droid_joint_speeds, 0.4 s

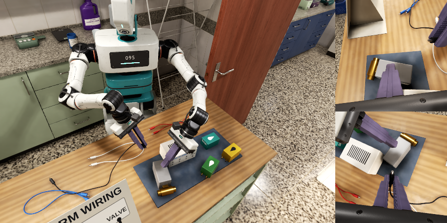R joints 77 12 -51 69 -108 95 18, 592 -12 162, 15 39 -91, 52 -81 -26, 11. L joints 78 16 -56 47 -95 78 -44, 679 71 118, 21 -54 -82, -93 -38 0, 0. Torso joints 376. Base. Camera 1176 -109 919, -69 23 -68, 25 97 8

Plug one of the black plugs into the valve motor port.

[-0.27, -0.29, 0.16, -0.55, 0.19, -0.27, 0.67, 1.00, -0.01, 0.00, -0.01, 0.00, 0.00, -0.01, 0.00, 1.00, 0.000, 0.000, 0.000, 0.000]
